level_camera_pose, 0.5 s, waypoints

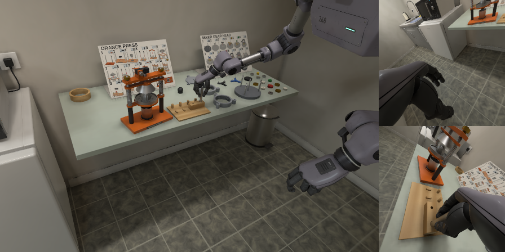R 101 612 1156, 1 100 0, -100 1 -1, 6, tips 15 33 124, 21 55 126, 5 53 125, -11 40 64, -27 37 57. L 376 531 469, 11 98 18, 99 -12 8, 59, tips 15 -9 124, 24 -84 125, 5 -84 126, -11 -40 66, -27 -37 60. Base. Camera 1479, 3 58 81, 100 -6 0
R525653539501600500400501499006t500500500i500500500m500500500r500500500l500500500 L594633367511598518599488508059t500500500i500500500m500500500r500500500l500500500 B500500500

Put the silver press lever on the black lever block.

R525646539500600500400500498000t502515495i499489496m500495498r500500494l500500496 Lr500499499
